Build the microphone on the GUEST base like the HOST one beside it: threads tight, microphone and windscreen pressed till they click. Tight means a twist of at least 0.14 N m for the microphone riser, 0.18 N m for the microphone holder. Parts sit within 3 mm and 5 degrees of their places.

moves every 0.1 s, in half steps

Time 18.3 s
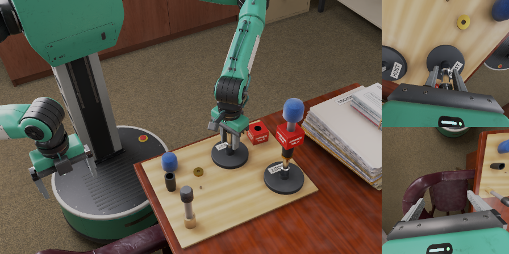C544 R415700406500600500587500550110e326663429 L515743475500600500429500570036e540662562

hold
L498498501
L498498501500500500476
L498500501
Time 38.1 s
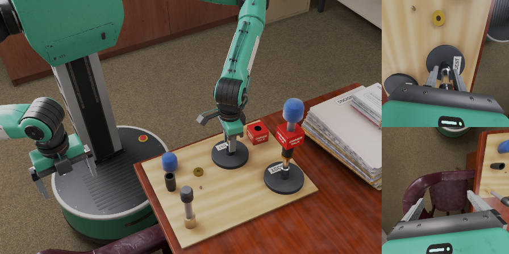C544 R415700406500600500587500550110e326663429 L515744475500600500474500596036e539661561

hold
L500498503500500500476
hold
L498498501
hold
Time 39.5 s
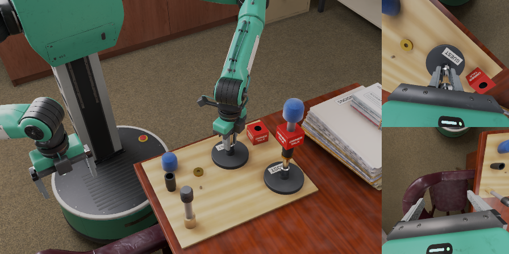C544 R415700406500600500587500550110e326663429 L515744475500600500563500578024e539661561

L498506501500610500500
L497506500501608502500
L497506500500608500500e497498490
L497506500500610500500
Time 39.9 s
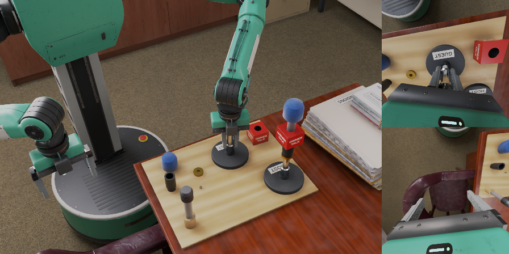C544 R415700407500600500587500550110e326663429 L515744475500600500600500507024e539659560

L498506501500610500500
L498506501500610500500e498502494
L498506501500610500500
L497506500500608500500
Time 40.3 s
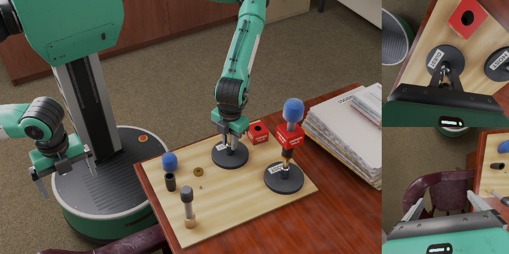C544 R415700406500600500587500550110e326663429 L515745475500600500566500425024e539659560

L497506500500610500500e496502488
L497506500500610500500
L498506501500608500500
L498506501500608500500e498500494
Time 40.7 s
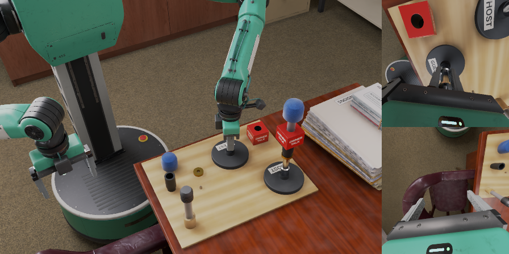C544 R415700406500600500587500550110e326663429 L515745475500600500490500401024e539659560

L498504501500610500500
L497504500500610500500
L497504500500610500500e498500494
L497504500500606500500
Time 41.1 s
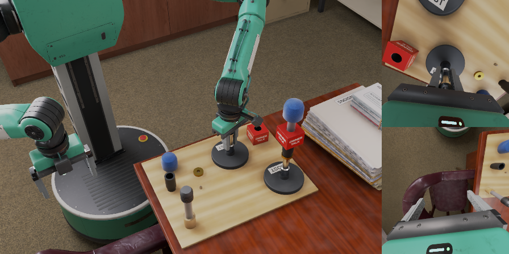C544 R415700406500600500587500550110e326663429 L515745475500600500421500439024e539658560

L497504500500588500500
L498504501500564500500e498500494
L497504502500538500500
hold
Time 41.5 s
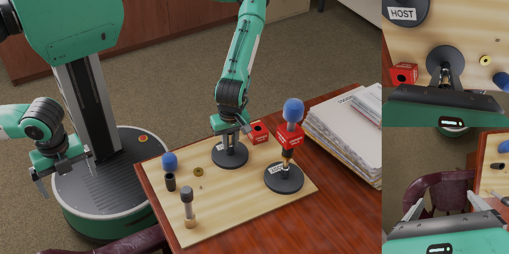C544 R415700406500600500587500550110e326663429 L515745475500600500404500474024e539658559

hold
L498502501500522500500
L498502501500538500500
L498502501499530498500
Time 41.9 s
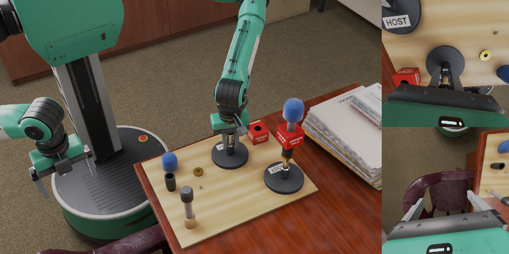C544 R415700406500600500587500550110e326663429 L515745475500600500401500489024e539658559

L498502504
L498502504500504500500
hold
L498502504500502500540
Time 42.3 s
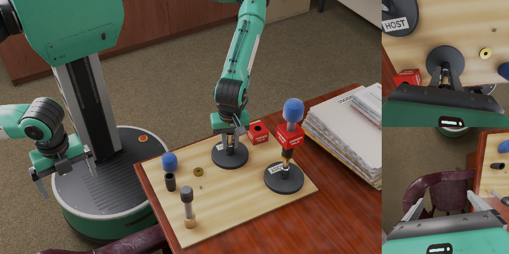C544 R415700406500600500587500550110e326663429 L515745475500600500400500491025e539658559

L498502504500502500540
L500500503500502500540
hold
hold
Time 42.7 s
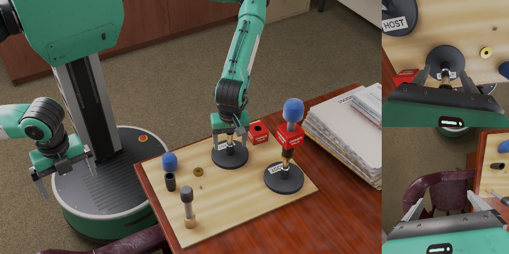C544 R415700406500600500587500550110e326663429 L515745475500600500400500492076e539658560

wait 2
L498496501
L498490501500498500500
L498468501500494500500
L498444501500488500500
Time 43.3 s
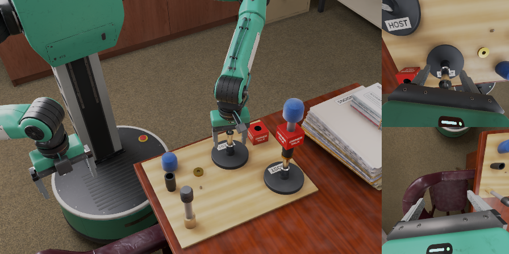C544 R415700406500600500587500550110e326663429 L515741475500600500401500489076e539657560

Re503502500 L498428497500478500500e500466500
L497420490500468500500e498464494
L493428475500464500500e493470480
L491444462500464500500
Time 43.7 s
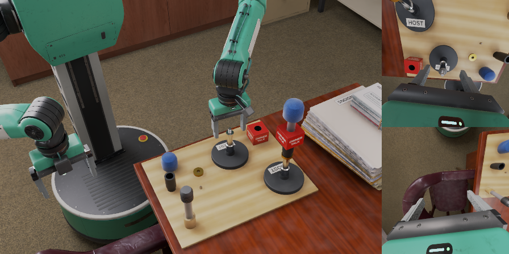C544 R415700407500600500587500550110e326663429 L515725471500600500406500466076e539649560

L484462449500462500500
L475478444500462500500
L463496448500464500500
L453510458500464500500e472506441
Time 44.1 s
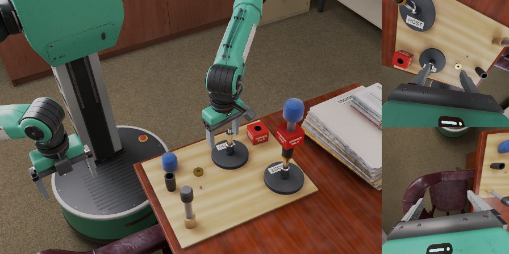C544 R415700406500600500587500550110e326663429 L508722459500600500420500440076e535648549

L439526473499462498500e475508451
L430536488499464498500e477516457
L433542501500464500500e481518465
L442542509500464500500
